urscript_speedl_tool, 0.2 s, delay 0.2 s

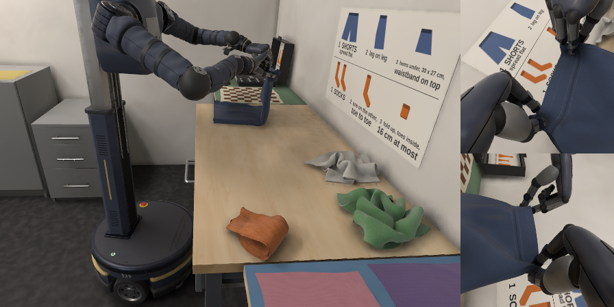R 190 266 1287, 86 48 18, 7 -46 89, 0, tips 12 37 125, 17 52 126, 6 45 63, -10 43 56, -22 42 51. L 189 262 1424, 61 79 -8, -58 51 63, 0, tips 12 -37 124, 17 -53 126, 7 -45 63, -10 -43 56, -22 -41 51. Base. Camera 624, 2 45 89, 100 -4 0

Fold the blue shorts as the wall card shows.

speedl(in_tool([-0.001, -0.003, 0.010, 0.00, 0.00, 0.00]), a=5) # right
rq_move(255) # right
set_thumb([0.000, 0.000, 0.000]) # right
set_index([0.000, 0.000, 0.000]) # right
set_middle([0.000, 0.000, 0.000]) # right
set_ring([0.000, 0.000, 0.000]) # right
set_little([0.000, 0.000, 0.000]) # right
speedl(in_tool([-0.001, 0.003, 0.009, 0.00, 0.00, 0.00]), a=5) # left
rq_move(255) # left
set_thumb([0.000, 0.000, 0.000]) # left
set_index([0.000, 0.000, 0.000]) # left
set_middle([0.000, 0.000, 0.000]) # left
set_ring([0.000, 0.000, 0.000]) # left
set_little([0.000, 0.000, 0.000]) # left
set_base([0.000, 0.000, 0.00])
